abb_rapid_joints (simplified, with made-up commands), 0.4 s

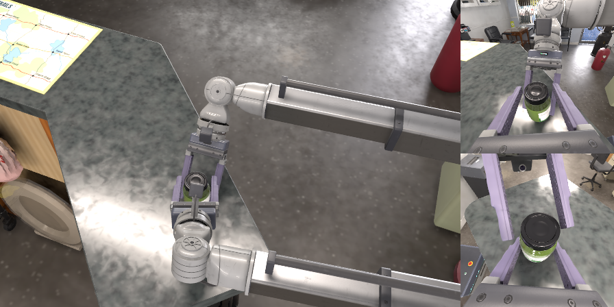R joints -6 212 238 45 -88 92, 886 94 1111, -5 71 -70, 100 6 0, 58. L joints 10 178 182 65 -79 95, 882 97 1178, 34 -84 -42, -93 -37 0, 61. Torso joints 790. Camera 637 576 2016, 20 -55 -81, -93 -36 2
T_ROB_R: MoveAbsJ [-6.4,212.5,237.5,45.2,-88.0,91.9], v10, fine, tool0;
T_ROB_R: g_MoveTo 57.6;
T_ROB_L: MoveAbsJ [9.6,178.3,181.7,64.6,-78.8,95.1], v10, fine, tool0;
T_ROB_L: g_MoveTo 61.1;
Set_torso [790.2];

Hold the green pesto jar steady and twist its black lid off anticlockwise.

T_ROB_R: MoveAbsJ [-6.3,212.2,237.3,45.3,-88.0,91.9], v10, fine, tool0;
T_ROB_R: g_MoveTo 49.3;
T_ROB_L: MoveAbsJ [9.7,184.9,188.3,64.2,-82.2,93.6], v80, fine, tool0;
T_ROB_L: g_MoveTo 21.1;
